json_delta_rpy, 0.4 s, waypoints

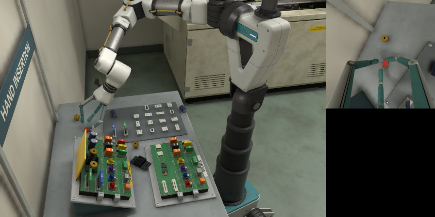R 614 -303 41, 55 -19 -82, -78 24 -58, 31, tips 0 -13 199, 23 13 200, -22 14 199. Base. Camera 758 748 892, -35 -71 -61, -89 45 -1

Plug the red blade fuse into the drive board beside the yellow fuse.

{"arm": {"position": {"x": 0.0, "y": 0.5, "z": 0.8}, "rotation": {"roll": -10.3, "pitch": 11.9, "yaw": 23.2}, "thumb": {"thumb_x": 0.0, "thumb_y": -0.1, "thumb_z": 0.0}, "index": {"index_x": -0.4, "index_y": 0.5, "index_z": 0.2}, "middle": {"middle_x": -0.3, "middle_y": 0.2, "middle_z": 0.1}}}
